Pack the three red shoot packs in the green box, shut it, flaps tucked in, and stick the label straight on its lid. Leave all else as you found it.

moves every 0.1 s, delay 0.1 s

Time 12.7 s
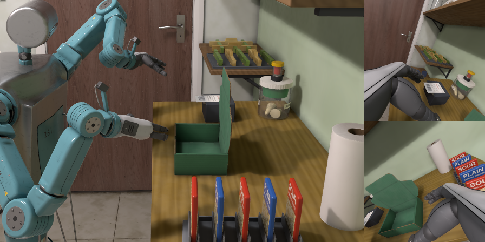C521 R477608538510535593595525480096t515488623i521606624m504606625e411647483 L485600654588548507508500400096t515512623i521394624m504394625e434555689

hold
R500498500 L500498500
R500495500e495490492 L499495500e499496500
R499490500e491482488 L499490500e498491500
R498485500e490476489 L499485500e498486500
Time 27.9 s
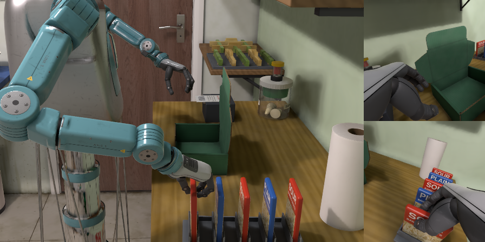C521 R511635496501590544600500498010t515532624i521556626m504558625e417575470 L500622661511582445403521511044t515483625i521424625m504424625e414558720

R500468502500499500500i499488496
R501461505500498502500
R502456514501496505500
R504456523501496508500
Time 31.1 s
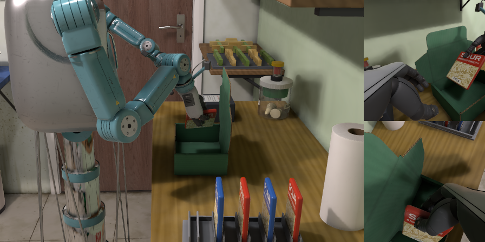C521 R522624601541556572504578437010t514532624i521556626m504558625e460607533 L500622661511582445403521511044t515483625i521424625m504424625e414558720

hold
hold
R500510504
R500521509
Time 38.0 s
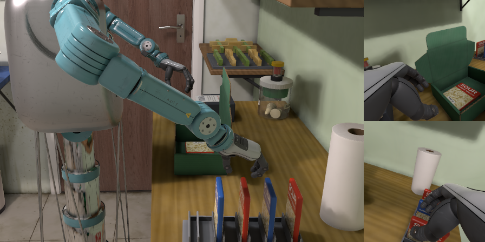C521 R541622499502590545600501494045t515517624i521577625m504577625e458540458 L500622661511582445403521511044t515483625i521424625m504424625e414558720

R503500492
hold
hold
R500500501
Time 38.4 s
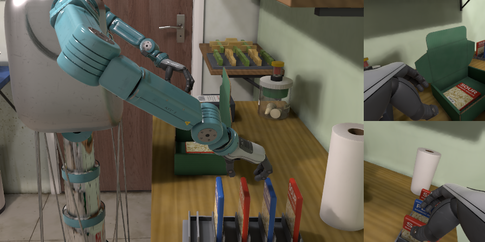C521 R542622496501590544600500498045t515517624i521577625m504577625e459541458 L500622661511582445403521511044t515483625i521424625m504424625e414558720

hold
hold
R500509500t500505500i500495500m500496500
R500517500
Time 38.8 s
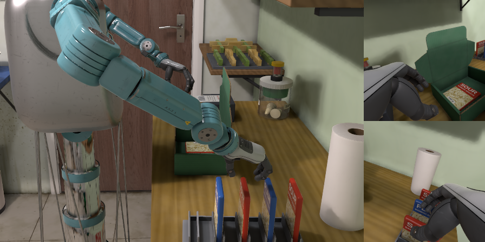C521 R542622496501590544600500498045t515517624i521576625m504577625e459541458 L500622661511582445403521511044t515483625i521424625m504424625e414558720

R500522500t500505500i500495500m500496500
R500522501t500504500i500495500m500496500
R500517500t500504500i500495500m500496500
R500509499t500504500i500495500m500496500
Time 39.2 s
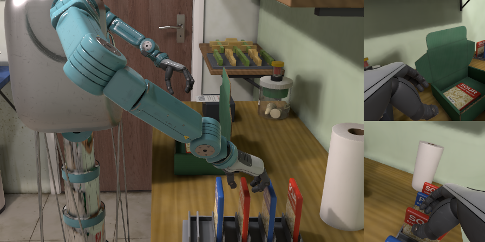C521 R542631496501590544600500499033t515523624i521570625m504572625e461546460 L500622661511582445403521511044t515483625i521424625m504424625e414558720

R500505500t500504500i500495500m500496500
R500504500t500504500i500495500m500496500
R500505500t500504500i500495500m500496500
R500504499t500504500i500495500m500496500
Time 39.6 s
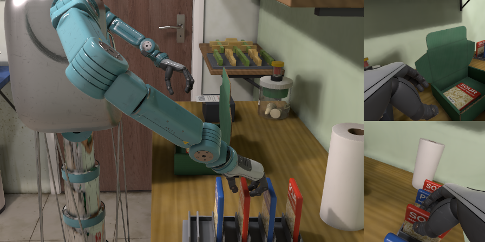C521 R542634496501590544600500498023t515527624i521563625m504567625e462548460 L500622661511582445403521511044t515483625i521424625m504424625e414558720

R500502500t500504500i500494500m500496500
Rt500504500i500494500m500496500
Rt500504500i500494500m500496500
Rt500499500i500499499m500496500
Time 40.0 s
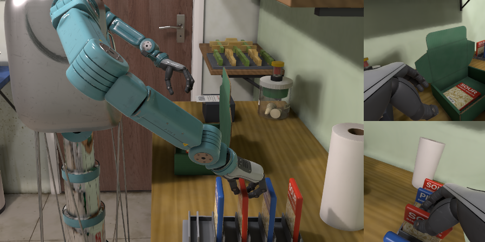C521 R542635496501590544600500498014t515531625i521558626m504562625e462549461 L500622661511582445403521511044t515483625i521424625m504424625e414558720

Ri500500499m500496500
Rm500496500
Rt500501500m500495500
Rt500503500m500501500
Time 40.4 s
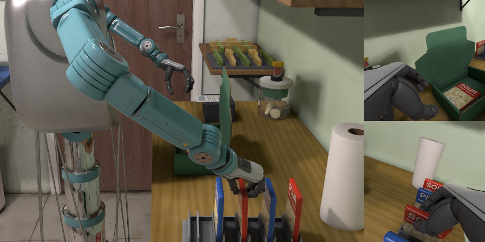C521 R542635496501590544600500498014t515529625i521558625m504558625e462549460 L500622661511582445403521511044t515483625i521424625m504424625e414558720

Rt501509498i500496499m500499499
Rt501515496i499492497m500497498
Rt501516494i499490496m500494497
Rt501515495
Ri499489496m500494497
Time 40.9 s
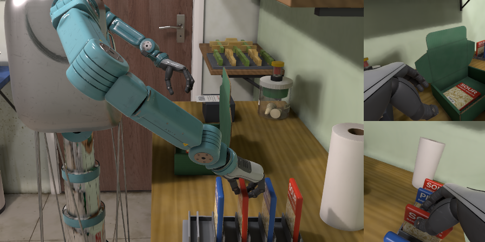C521 R542635496501590544600500498010t515532624i521557625m504558625e462549461 L500622661511582445403521511044t515483625i521424625m504424625e414558720

R500498499t502515496
R500489499
R500478500
R499468500
R498460500500500499500
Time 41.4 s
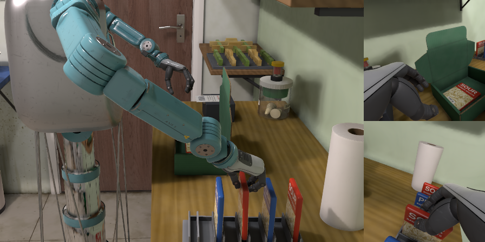C521 R542630496501590544600500498010t515532624i520556625m503557625e461546460 L500622661511582445403521511044t515483625i521424625m504424625e414558720

R498451500500500498500
R497444500500500497500
R495441501501500497500
R494443504501501498500e477477496
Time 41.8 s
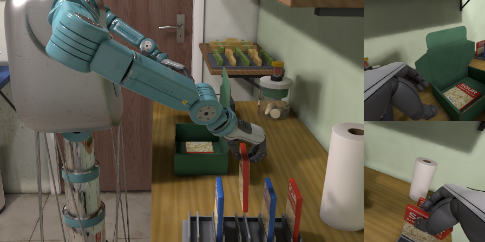C521 R541607496504590544600496498010t515532624i520557625m503557625e454534457 L500622661511582445403521511044t515483625i521424625m504424625e414558720

R493460515503506502500e484485498
R492479526506511506500e495490500
R491494532507514508500e503498501
R491500534507515509500
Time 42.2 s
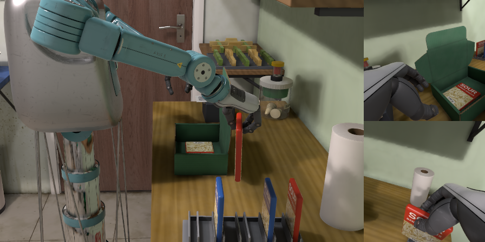C521 R537593504505588548599501487010t515532624i520557625m503557625e448527456 L500622661511582445403521511044t515483625i521424625m504424625e414558720

R491503535508516509500
R491504534508516510500
R491504534507516510500t501516495m501495498
R491503534507516509500
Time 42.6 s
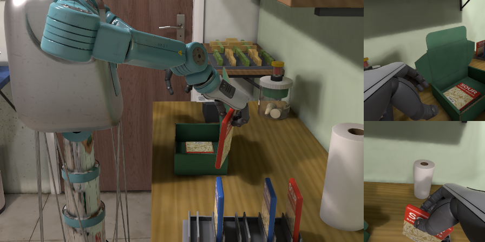C521 R533594518505583556593517466010t515532624i520557625m503557625e451530456 L500622661511582445403521511044t515483625i521424625m504424625e414558720

R491504534507515509500
R490505535507515510500
R491507536507515510500
R492508536508515509500
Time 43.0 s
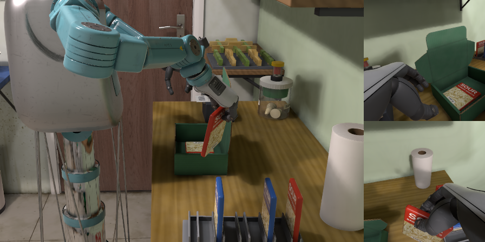C521 R530596534508578562579533449010t514532624i520556625m504558625e460538459 L500622661511583445403521511044t515483625i521424625m504424625e414558720

R492510537508515508500
R492512538507516508500
R493514540507516508500
R494516541508515508500e529533530
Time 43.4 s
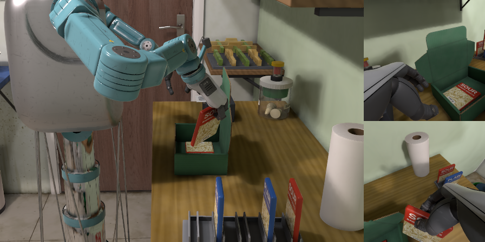C521 R527600550514572568561548437010t514532624i520556625m504558625e472551466 L500622661511583445403521511044t515483625i521424625m504424625e414558720

R495518542508515507500e527532534
R495520544508516507500e523536539
R494521545509516507500e513546544
R495521546509516506500e502554549
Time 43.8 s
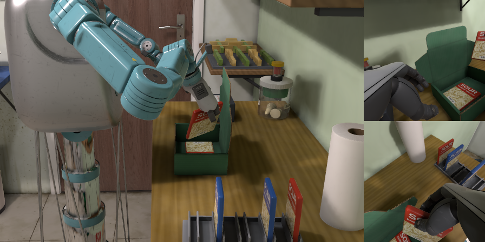C521 R525608569522566572540561432010t514532624i520556625m504558625e484566480 L500622661511583445403521511044t515483625i521424625m504424625e414557720

R495522545508516506500e492556554
R495521545508516506500e484552557
R494521546509516506500e476547559
R495521545508516506500e471540559
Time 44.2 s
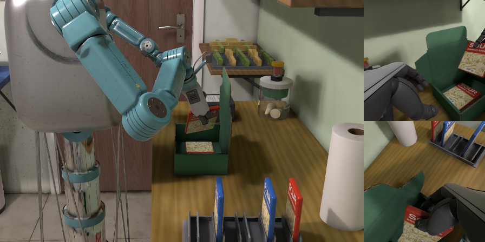C521 R523617588534559573518572433010t514532624i520556625m504558625e481589503 L500622661511583445403521511044t515483625i521424625m504424625e414558720

R496517537507513505500e473528550
R496512527505510504500e479517536
R498506514503505502500t504516495i500491497m500493497e489509519
hold
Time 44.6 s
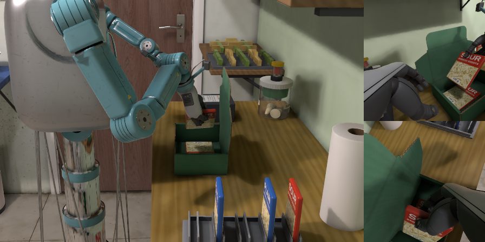C521 R522623601542556571502578438010t514532624i520556625m504558625e471601524 L500622661511582445403521511044t515483625i521424625m504424625e414557720

hold
hold
R500508505
R500517510
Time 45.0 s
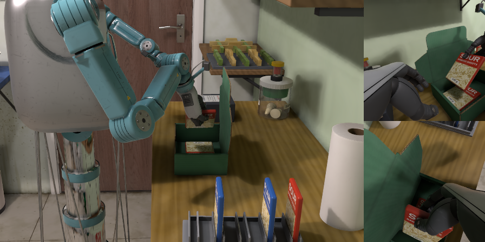C521 R522624602543555571501579438010t514532624i521556625m504558625e470602525 L500622661511582445403521511044t515483625i521424625m504424625e414558720

R501526514
R501531516
R500527513e496501508
R500520508e498500504
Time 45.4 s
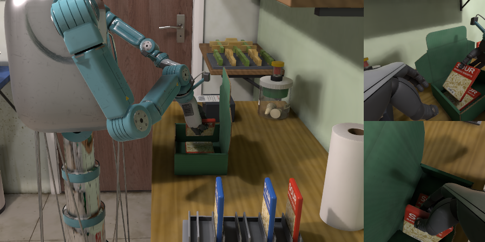C521 R522636609542556571501579438010t515532624i521556625m504558625e468604529 L500622661511582445403521511044t515483625i521424625m504424625e414558720

R500514504e498501502
R500511501e498502501
R500506500e499501499
hold
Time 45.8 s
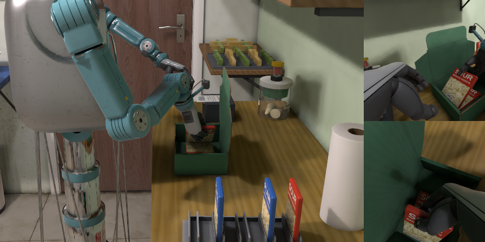C521 R522642610543556571501579438010t515532624i521556625m504558625e467604531 L500622661511582445403521511044t515483625i521424625m504424625e414558720

hold
hold
R500502499497500500500t501508498i500495498m500497499
R500504498493500500500t500501500i500499500m500499500
R500506498491500500500t500499500i500501500m500501500
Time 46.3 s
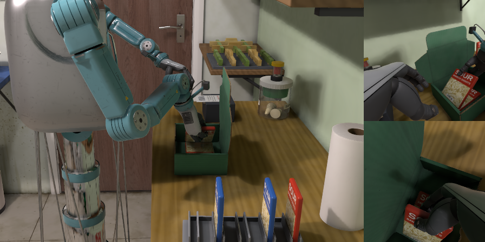C521 R522642610543557571501578437010t515532624i521557625m504557625e467604531 L500622661511582445403521511044t515483625i521424625m504424625e414558720

R500508497491500500500t500498500i500501500m500502500
R500509496490500500500t500498500i500502500m500503500
R500509496490500500500t500497500i500502500m500503500
R500509497490500499500t500493500i500510499m500509500
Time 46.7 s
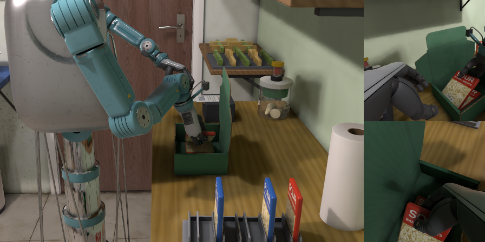C521 R522646608543566562501568427015t515530625i521560626m504560625e468603535 L500622661511582445403521511044t515483625i521424625m504424625e414558720

R499509497490500499500t500488500i500517499m500514500
R499510497490500500500t500484500i500523498m500516500
R500509497490500500500t500487500i500522497m500515500
R501507497490500500500i500516497
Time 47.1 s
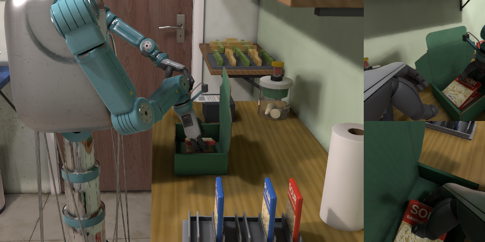C521 R522650606543574552501557418042t515519625i521577625m504573625e469602539 L500622661511582445403521511044t515483625i521424625m504424625e414558720

R500506498490500500500t500497500
R499505499491501500500i500498502m501501500
R500503499491501500500i500492503e506494511
R500502498491500500500i500491503
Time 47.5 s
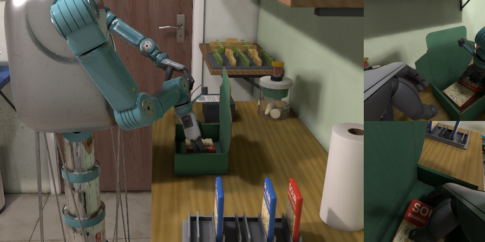C521 R522654605543580541501545411061t515511625i521592623m504583625e470601545 L500622661511582445403521511044t515483625i521424625m504424625e414558720

R500502497491500500500i500493501e507493509
R499502496491500500500
R500502496492500500500e506494508
R500502497493500500500e505495507
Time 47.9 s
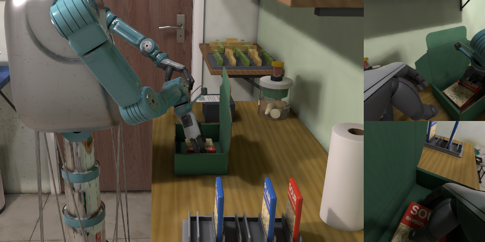C521 R522654604544584531501534406057t515511625i521583626m504583626e473598549 L500622661511582445403521511044t515483625i521424625m504424625e414557720

R500501497494500500500
R500500498496500500500
hold
hold
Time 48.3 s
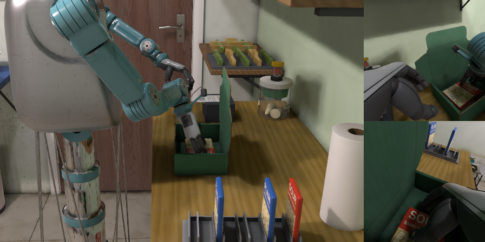C521 R522655602544587522501524403057t515511625i521582625m504583626e475596552 L500622661511582445403521511044t515483625i521424625m504424625e414558720

R500490500502497500500t500501500i500497500m500497500e506499490
R500479500503493499500t500504500i500495500m500495500
R501465498504489498500m500495500
R501454497505486498500t500504500
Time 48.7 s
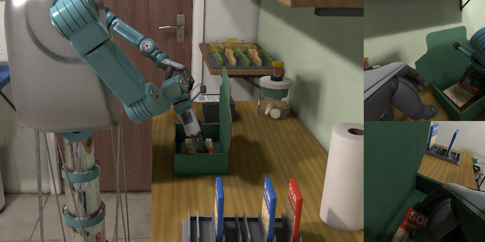C521 R522651602543586526506526404053t515512625i521580625m504580626e476596548 L500622661511582445403521511044t515483625i521424625m504424625e414557720

R500452493505483498500t500502500i500498500
R499457486504482497500t501507499i500495499m500497499
R499466475501483497500t500501500i500499500m500499500
R499475466498483497500i500501500
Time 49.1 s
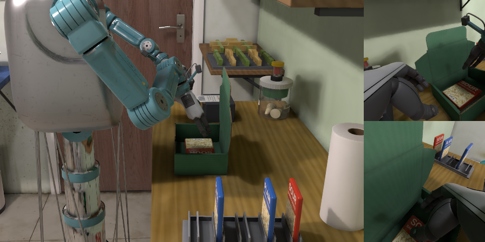C521 R522632599538583542529532410045t515516625i521576625m504577625e481596534 L500622661511582445403521511044t515483625i521424625m504424625e414558720

R498483458496483496500m500501500e506488444
R497489452495483496500t500499500e502484439
R496493449494483496500e496480436
R497495448493483496500e491474436
